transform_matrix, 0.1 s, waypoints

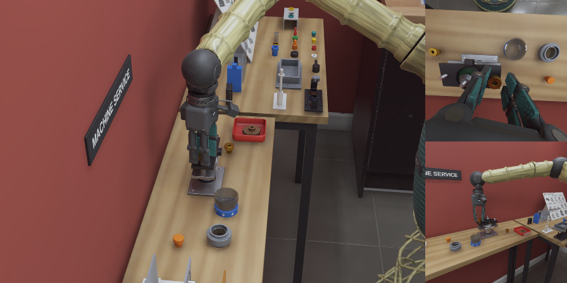R 721 28 134, 0 -1 -100, 28 96 -1, 33. Camera 585 1256 1002, 8 -83 -56, -100 -9 -1
matrix: -0.959 0.283 -0.001 0.721 0.283 0.959 -0.015 0.028 -0.003 -0.014 -1.000 0.134; gripper: 0.033

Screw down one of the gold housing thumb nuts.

matrix: -0.991 -0.131 0.005 0.721 -0.132 0.991 -0.013 0.027 -0.003 -0.014 -1.000 0.133
